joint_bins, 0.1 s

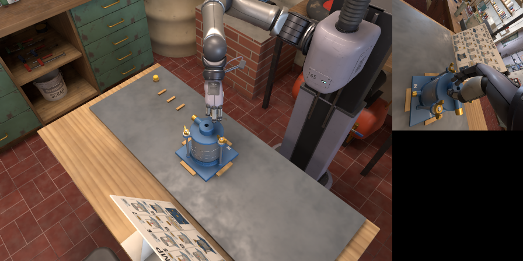R joints 124 61 66 111 -76 -54 5, 488 -126 1063, -1 -1 -100, 73 68 -2, 17, tips 12 25 104, 20 54 106, 5 55 106, -8 33 55. Torso joints 783. Base. Camera 937 292 1755, -41 -47 -78, -73 68 -3

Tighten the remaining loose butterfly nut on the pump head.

120 126 133 114 151 108 77 53 128 128 128 128 128 128 128 128 128 128 128 128 128 128 128 128
